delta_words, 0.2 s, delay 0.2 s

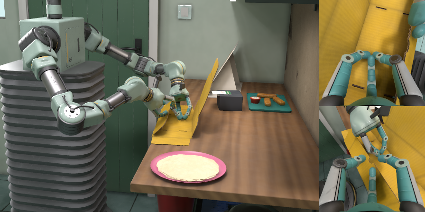R 38 481 1663, 52 50 70, 55 43 -72, 33, tips 0 -25 146, 22 12 146, -20 14 146. L 108 545 1712, 11 79 -60, -79 -30 -53, 1, tips 0 10 146, 11 -6 145, 1 -1 139. Base. Camera 558, 0 28 96, 100 -2 0

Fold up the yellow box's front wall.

R right 5 down 4 near 6 ccw 2 open 7t500500500i500500500m490505502 L left 2 down 9 near 1 tipleft 1 open 25t500473481i469518473m518512482 B500500500
